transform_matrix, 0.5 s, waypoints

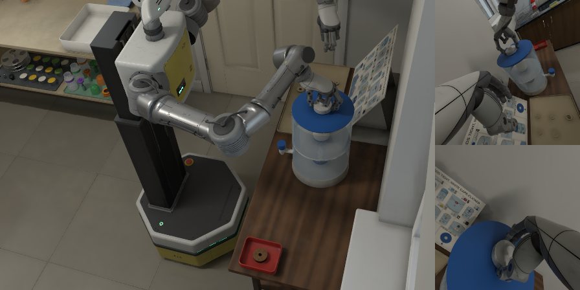R 658 -39 1095, 2 -1 -100, 100 0 2, 54, tips 13 15 134, 26 84 135, 7 85 136, -11 46 60. L 609 257 1112, 0 0 -100, -50 87 0, 44, tips 14 -21 134, 26 -81 136, 7 -81 135, -11 -43 71. Base. Camera 866 -1249 2382, -30 57 -76, 94 32 -13
right matrix: -0.003 1.000 0.023 0.658 1.000 0.003 -0.008 -0.039 -0.008 0.023 -1.000 1.095; gripper: 0.054; thumb: 0.013 0.015 0.134; index: 0.026 0.084 0.135; middle: 0.007 0.085 0.136; ring: -0.011 0.046 0.060
left matrix: -0.867 -0.498 -0.003 0.609 -0.498 0.867 -0.003 0.257 0.004 -0.001 -1.000 1.112; gripper: 0.044; thumb: 0.014 -0.021 0.134; index: 0.026 -0.081 0.136; middle: 0.007 -0.081 0.135; ring: -0.011 -0.043 0.071
base: 0.000 0.000 0.000

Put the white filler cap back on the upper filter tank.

right matrix: -0.003 1.000 0.023 0.657 1.000 0.003 -0.007 -0.041 -0.007 0.023 -1.000 1.094; gripper: 0.039; thumb: 0.014 0.033 0.132; index: 0.025 0.075 0.134; middle: 0.007 0.075 0.133
left matrix: -0.867 -0.498 -0.002 0.609 -0.498 0.867 -0.002 0.257 0.003 0.000 -1.000 1.112; ring: -0.011 -0.044 0.071
